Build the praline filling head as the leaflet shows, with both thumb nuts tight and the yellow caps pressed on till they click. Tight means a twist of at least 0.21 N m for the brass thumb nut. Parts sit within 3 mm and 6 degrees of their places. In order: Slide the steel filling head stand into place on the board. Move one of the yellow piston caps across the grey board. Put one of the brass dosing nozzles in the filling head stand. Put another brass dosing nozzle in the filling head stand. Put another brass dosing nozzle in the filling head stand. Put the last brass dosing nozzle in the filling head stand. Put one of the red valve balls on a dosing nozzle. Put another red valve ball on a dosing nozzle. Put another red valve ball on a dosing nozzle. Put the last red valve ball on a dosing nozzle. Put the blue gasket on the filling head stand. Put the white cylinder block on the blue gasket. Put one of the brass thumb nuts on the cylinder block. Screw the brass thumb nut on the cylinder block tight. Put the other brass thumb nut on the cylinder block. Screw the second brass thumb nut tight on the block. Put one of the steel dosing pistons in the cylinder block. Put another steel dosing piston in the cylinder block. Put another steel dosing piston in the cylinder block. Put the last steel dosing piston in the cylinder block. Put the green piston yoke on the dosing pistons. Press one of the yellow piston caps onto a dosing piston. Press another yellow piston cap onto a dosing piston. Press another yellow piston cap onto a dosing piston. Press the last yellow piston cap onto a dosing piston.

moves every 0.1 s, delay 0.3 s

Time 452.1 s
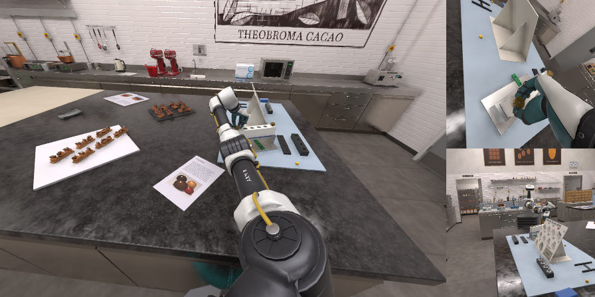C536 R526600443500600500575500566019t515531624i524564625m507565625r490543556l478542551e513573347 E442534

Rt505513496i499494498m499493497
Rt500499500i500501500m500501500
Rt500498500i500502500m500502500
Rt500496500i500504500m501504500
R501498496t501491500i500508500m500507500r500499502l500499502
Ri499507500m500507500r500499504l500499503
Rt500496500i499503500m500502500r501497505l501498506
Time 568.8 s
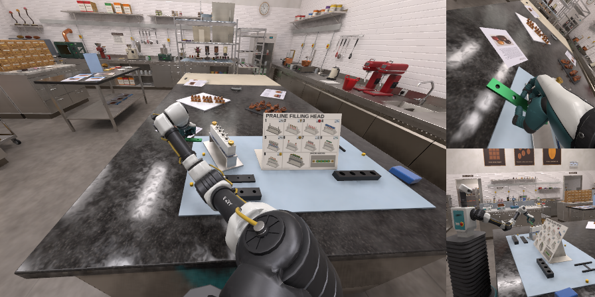C536 R458606414500600501507499600010t517529607i518564608m507545565r490542557l478541552e496600332 E442534

R530484508500520500500
R530485508500520500500
R530485508500520499500
R530486508500520499500
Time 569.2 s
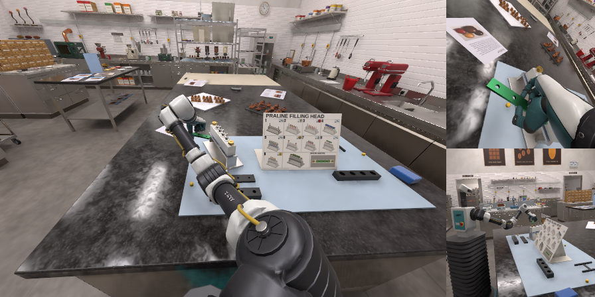C536 R471600418500600501538499592010t517529607i518564608m507545565r490542557l478541552e497595336 E442534

R530486508500520500500
R530487508500520500500
R530488508500520500500
R530489508500520500500
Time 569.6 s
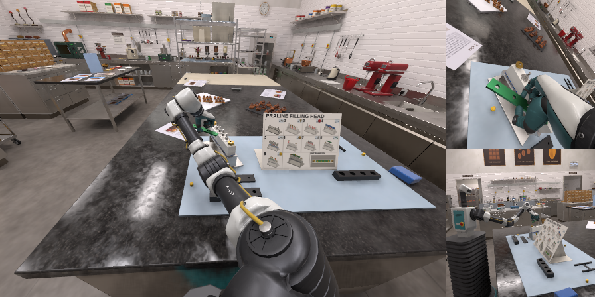C536 R483595422500600501563499578010t517529607i518564608m507545565r490542557l478541552e498588339 E442534

R528491507500519500500
R525494506500518500500
R522496505500516500500
R519499504500512500500
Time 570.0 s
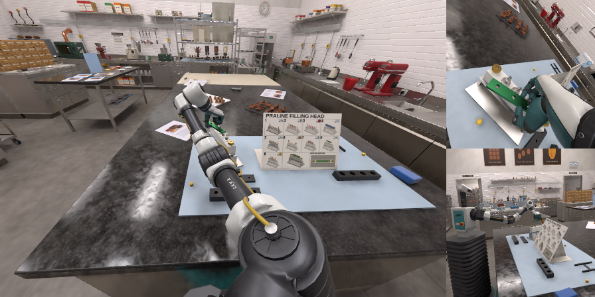C536 R495592426500600500582500558010t517529607i518564608m507545565r490542557l478541552e497579342 E442534

R513502502500508499500
R509505500500505499500
R504503498501503500500
R502500498t501501499i501495497
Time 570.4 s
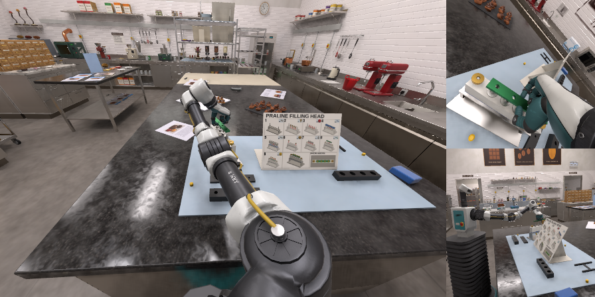C536 R502592429500600500591500542010t517529607i518564608m507545565r490542557l478541552e497572344 E442534

hold
hold
hold
hold
